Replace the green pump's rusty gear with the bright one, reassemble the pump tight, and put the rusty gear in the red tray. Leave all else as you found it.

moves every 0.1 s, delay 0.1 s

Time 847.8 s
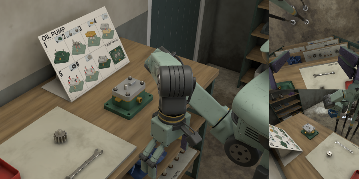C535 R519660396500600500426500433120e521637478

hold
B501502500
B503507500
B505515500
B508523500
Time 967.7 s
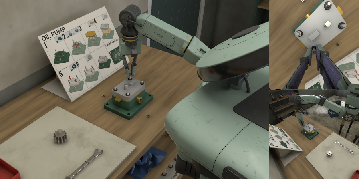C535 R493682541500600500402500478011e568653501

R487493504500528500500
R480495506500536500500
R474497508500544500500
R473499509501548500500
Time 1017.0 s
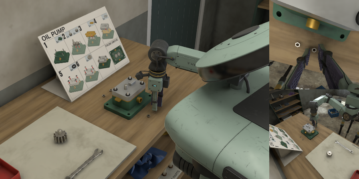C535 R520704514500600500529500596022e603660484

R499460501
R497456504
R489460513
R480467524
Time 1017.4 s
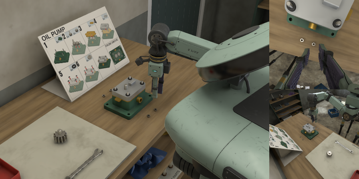C535 R519687515500600500529500596025e601653484

R476482530
R475494531
R478500527
R483501521
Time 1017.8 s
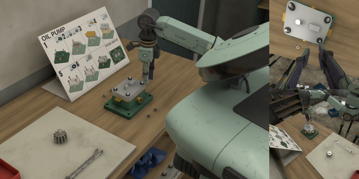C535 R509680527500600499529500596025e588647490

R491501512
hold
hold
hold
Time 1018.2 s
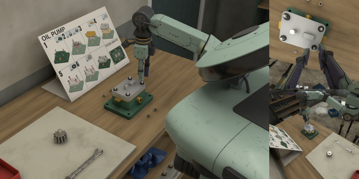C535 R506680532500600500529500596025e582647493

R500509500
R500517500
R500519500
R500515500
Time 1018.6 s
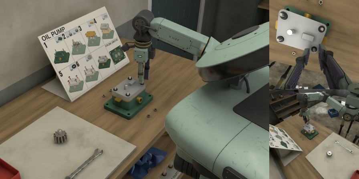C535 R506685532500600500529500596025e583649494

R500508500
hold
R500502500500500500490
R500502500500500500475
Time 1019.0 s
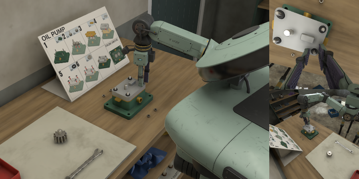C535 R506687532500600500529500596025e584651494

hold
hold
hold
hold
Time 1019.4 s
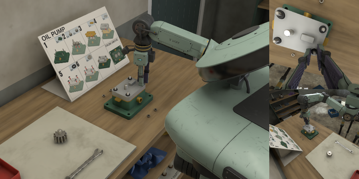C535 R506687531500600500529500596016e584651494

hold
hold
R500496500
R500491500
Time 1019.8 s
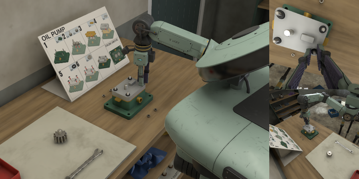C535 R506687531500600500529500596016e584651494

R500488500
R500488500
R502489499
R506489498
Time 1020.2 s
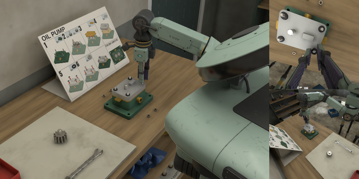C535 R506683531500600500529500596016e583649493

R515491495
R523494493
R532498489
R538503487
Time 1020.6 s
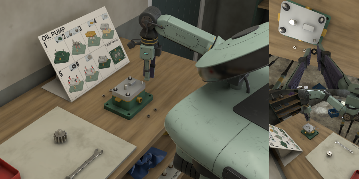C535 R513679529500600501529499596016e588647490

R535519488
R526535492
R514545496e520510488
R506547498e513505491
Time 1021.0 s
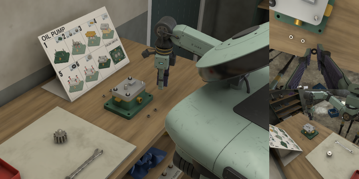C535 R526689525500600500529500596016e601653484

R502541499
R500533500
R500524500
R500516500
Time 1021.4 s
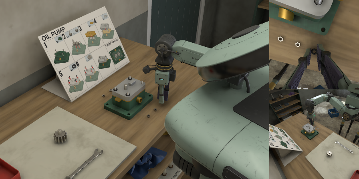C535 R527706524500600500529500596016e605657482

R500508500
hold
hold
R500501500500500500510
R500501500500500500509
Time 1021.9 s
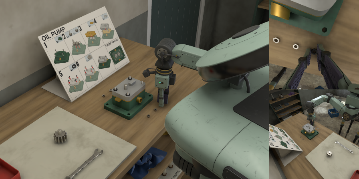C535 R527709524500600500529500596016e606659482

hold
hold
hold
hold
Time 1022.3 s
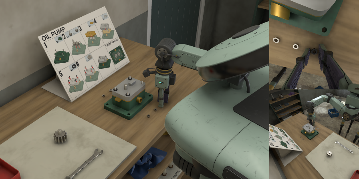C535 R527709524500600500529500596024e606659482

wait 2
R500494500
R500485500
R500474500
R500466499
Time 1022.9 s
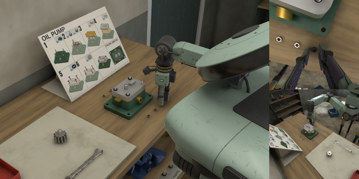C535 R527705524500600500529500596025e605658482

R498456499
R494453498
R480459493
R465471487e473485514
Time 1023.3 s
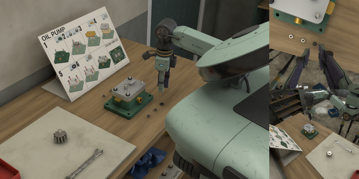C535 R525686524500600500529500596025e602650481

R453485483e468493521
R449495481e465498523
R451500481
R458501484
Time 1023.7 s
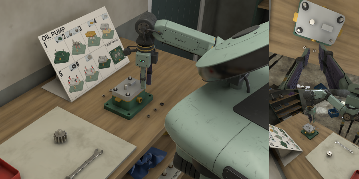C535 R505680516501600500528500596025e589645489

R466500487
R473500490
R486500495
hold
